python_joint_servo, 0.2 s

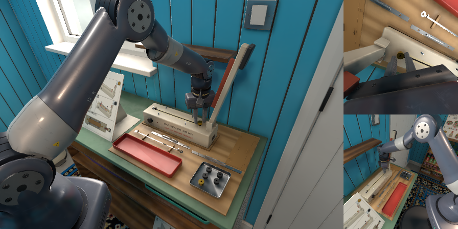R joints 44 60 63 0 57 127, 470 -391 104, 0 0 -100, -16 99 0, 24. Torso joints 584. Base. Camera -168 -311 600, 81 4 -59, 1 -100 -6
arm.servo_j([0.763, 1.039, 1.101, 0.004, 1.000, 2.217])
arm.gripper.move(0.024)
torso.move(0.584)
base.move(0.000, 0.000, 0.000)

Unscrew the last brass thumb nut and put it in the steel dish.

arm.servo_j([0.761, 1.037, 1.109, 0.004, 0.997, 1.879])
arm.gripper.move(0.016)
